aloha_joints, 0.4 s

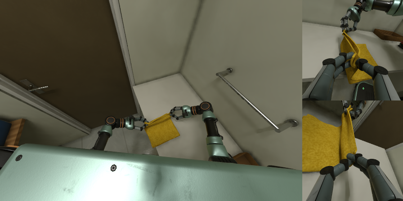R joints 6 10 82 65 -87 -43, 460 -118 104, 5 82 -57, 76 34 56, 0, tips 0 -6 144, 12 -6 142, -12 7 147. L joints -14 7 92 80 -74 1, 371 65 100, 20 -92 -34, -95 -26 15, 0, tips 0 10 144, 12 -4 146, -12 -7 145. Torso joints 842. Base. Head 5 57. Camera 123 6 790, 54 5 -84, 9 -100 0
[-0.248, 0.126, 1.607, 1.393, -1.298, 0.021, 0.00, 0.000, 0.010, 0.144, 0.012, -0.004, 0.146, -0.012, -0.007, 0.145, 0.100, 0.182, 1.430, 1.143, -1.514, -0.758, 0.00, 0.000, -0.006, 0.144, 0.012, -0.006, 0.142, -0.012, 0.007, 0.147, 0.842, 0.000, 0.000, 0.000, 0.087, 0.995]

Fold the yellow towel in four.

[-0.302, 0.104, 1.664, 1.366, -1.299, -0.251, 0.00, 0.000, -0.015, 0.128, 0.012, 0.018, 0.134, -0.012, 0.012, 0.135, 0.040, 0.228, 1.468, 1.235, -1.497, -0.959, 0.00, 0.000, 0.004, 0.139, 0.012, -0.006, 0.141, -0.012, -0.007, 0.141, 0.842, 0.000, 0.000, 0.000, 0.088, 0.995]
